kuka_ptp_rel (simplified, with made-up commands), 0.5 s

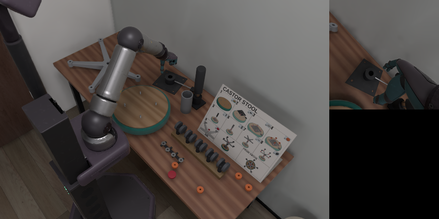R joints -18 51 5 82 -38 14 41, 656 239 183, -1 0 -100, 97 24 -1, 85, tips 15 -3 124, 24 97 126, 6 97 125, -10 40 66, -21 39 60. Torso joints 671. Base. Camera -192 -673 1307, 43 47 -77, 74 -67 1

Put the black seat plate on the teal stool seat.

PTP_REL {A1 -0.63, A2 13.79, A3 0.51, A4 -14.04, A5 0.13, A6 -0.06, A7 -2.67}
GRIP(85.6)
